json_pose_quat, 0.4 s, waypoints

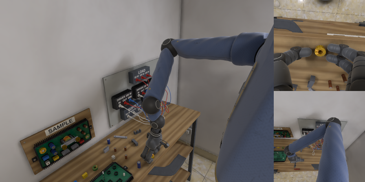R 532 -51 8, 15 -1 -99, 2 100 0, 38, tips 0 -31 158, 15 29 160, -15 29 160. Base. Camera 113 538 750, 60 -70 -40, -77 -63 -6
{"arm": {"position": [0.532, -0.051, 0.008], "rotation": [0.076, 0.010, 0.997, -0.003], "gripper": 0.038, "thumb": [0.000, -0.031, 0.158], "index": [0.015, 0.029, 0.160], "middle": [-0.015, 0.029, 0.160]}, "base": [0.000, 0.000, 0.000]}

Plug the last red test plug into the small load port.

{"arm": {"position": [0.531, -0.052, 0.007], "gripper": 0.024, "thumb": [0.000, -0.024, 0.158], "index": [0.015, 0.022, 0.160], "middle": [-0.015, 0.021, 0.160]}}
